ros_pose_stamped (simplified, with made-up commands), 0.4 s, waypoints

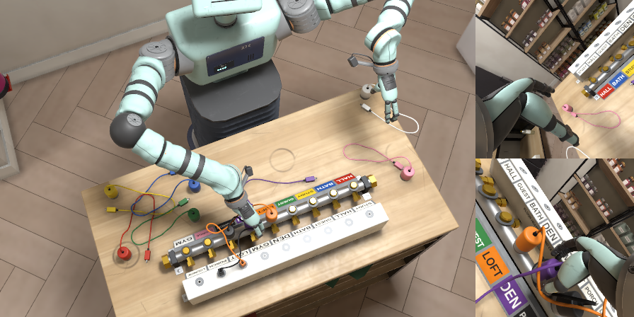R 573 -141 103, 1 -2 -100, 97 25 0, 54, tips 13 6 105, 20 73 105, 5 73 105. L 442 309 278, 0 0 -100, -100 0 0, 81, tips 13 10 103, 18 -89 104, 3 -90 105. Base. Camera 970 -275 1572, -38 11 -92, 37 93 -4
right_pose: {position: {x: 0.5729, y: -0.1411, z: 0.1027}, orientation: {x: 0.611, y: 0.792, z: -0.005, w: 0.009}}
right_gripper: {position: 0.0545}
right_thumb: {thumb_x: 0.0125, thumb_y: 0.0057, thumb_z: 0.1046}
right_index: {index_x: 0.0201, index_y: 0.0726, index_z: 0.1055}
right_middle: {middle_x: 0.0050, middle_y: 0.0729, middle_z: 0.1052}
left_pose: {position: {x: 0.4425, y: 0.3087, z: 0.2783}, orientation: {x: 0.707, y: -0.707, z: 0.000, w: 0.002}}
left_gripper: {position: 0.0806}
left_thumb: {thumb_x: 0.0127, thumb_y: 0.0103, thumb_z: 0.1033}
left_index: {index_x: 0.0178, index_y: -0.0890, index_z: 0.1043}
left_middle: {middle_x: 0.0034, middle_y: -0.0895, middle_z: 0.1053}
base: {forward: 0.0000, left: 0.0000, turn_left: 0.000}

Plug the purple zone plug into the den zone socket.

right_pose: {position: {x: 0.5722, y: -0.1404, z: 0.1717}, orientation: {x: 0.611, y: 0.792, z: -0.005, w: 0.010}}
right_gripper: {position: 0.0539}
right_thumb: {thumb_x: 0.0123, thumb_y: 0.0055, thumb_z: 0.1046}
right_index: {index_x: 0.0199, index_y: 0.0724, index_z: 0.1055}
right_middle: {middle_x: 0.0049, middle_y: 0.0727, middle_z: 0.1052}
left_pose: {position: {x: 0.4417, y: 0.3084, z: 0.2787}, orientation: {x: 0.707, y: -0.707, z: 0.000, w: 0.002}}
base: {forward: -0.0001, left: -0.0001, turn_left: 0.000}
